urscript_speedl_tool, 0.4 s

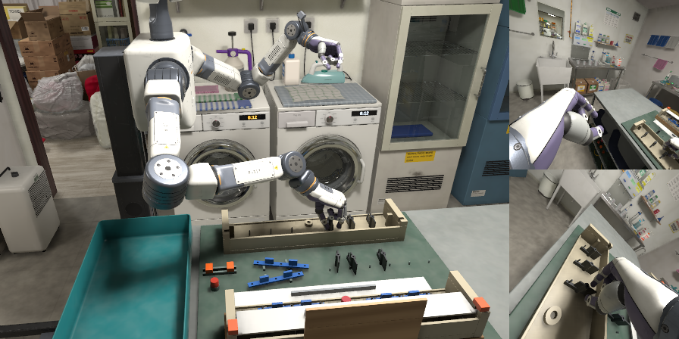R 208 661 899, 12 99 -12, 99 -12 0, 8, tips 15 31 125, 15 64 126, 7 44 71, -10 39 62, -22 39 57. L 271 342 1400, 8 62 -78, -99 15 2, 8, tips 15 -30 125, 15 -63 126, 6 -43 74, -10 -41 66, -21 -39 60. Camera 717, -1 47 88, 100 1 0

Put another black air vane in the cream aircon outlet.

speedl(in_tool([-0.008, 0.008, -0.032, 0.00, 0.00, 0.00]), a=5) # right
rq_move(241) # right
set_thumb([0.000, 0.000, 0.000]) # right
set_index([0.000, 0.000, 0.000]) # right
set_middle([-0.002, -0.002, 0.007]) # right
set_ring([0.000, 0.003, 0.004]) # right
set_little([0.002, 0.001, 0.003]) # right
speedl(in_tool([0.000, 0.000, 0.000, 0.00, 0.00, 0.00]), a=5) # left
rq_move(234) # left
set_thumb([0.000, 0.000, 0.000]) # left
set_index([0.000, 0.000, 0.000]) # left
set_middle([0.000, 0.000, 0.000]) # left
set_ring([0.000, 0.000, 0.000]) # left
set_little([0.000, 0.000, 0.000]) # left
